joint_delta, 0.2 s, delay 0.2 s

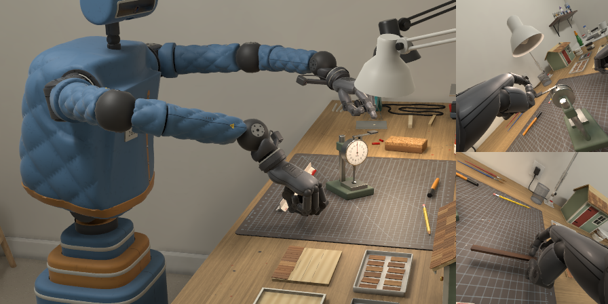R joints 112 46 -115 80 67 -46 69, 722 -334 29, 7 12 -99, 95 -30 3, 0, tips 17 34 107, 24 53 109, 6 44 67, -13 40 60. L joints 104 10 -88 50 96 -27 -2, 796 -25 167, 32 -36 -88, -69 54 -47, 0, tips 35 -77 95, 30 -110 120, 6 -40 65, -13 -38 59. Torso joints 223. Camera 1065 -1885 668, -31 91 -29, 95 31 -5

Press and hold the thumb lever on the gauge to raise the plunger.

R505502504502507493493501t501502499i500496498m500500500r500500499 Lt500500500i500500500m500500501r500500500
